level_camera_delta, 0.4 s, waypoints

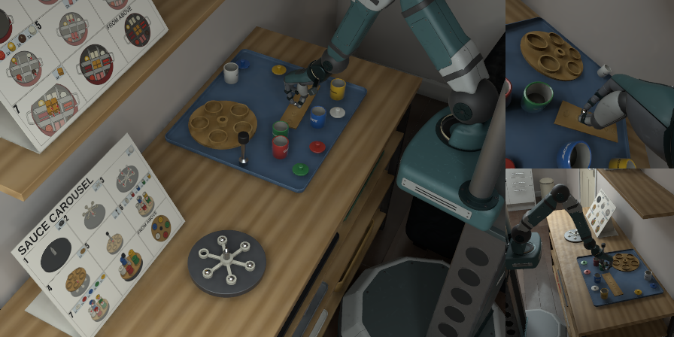R 130 1390 1591, 0 100 1, -76 -1 64, 4, tips 15 32 125, 16 58 126, 6 44 66. Base. Camera 1473, 0 73 69, 100 0 0

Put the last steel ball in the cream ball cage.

R456465412499478500496t500508498i501492498m500500498 B500500500
